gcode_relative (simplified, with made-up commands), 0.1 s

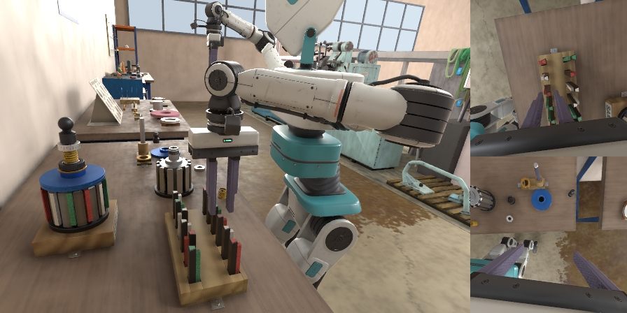R 350 -368 349, 0 0 -100, 0 -100 0, 128. L 382 398 127, -1 0 -100, 98 18 -1, 27. Base. Camera 446 897 419, -16 -93 -33, -99 15 6

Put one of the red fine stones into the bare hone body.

T2 G91 G1 X0.5 Y0.4 Z-3.3 A0.0 B0.0 C0.0 S7.5
